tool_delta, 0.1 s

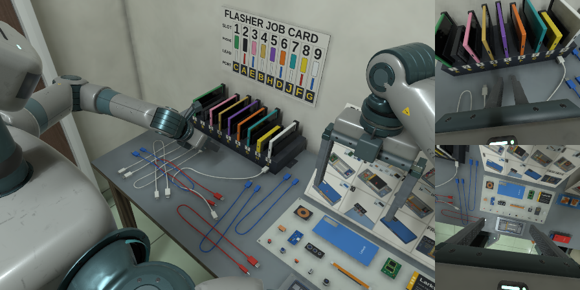R 254 468 410, 0 100 0, 77 0 -64, 128. L -26 709 850, 48 74 47, 71 0 -71, 24. Base. Camera 756, -1 64 77, 100 1 0

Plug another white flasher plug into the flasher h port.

R500500500500500500500 L489438494499500501500 B500500500
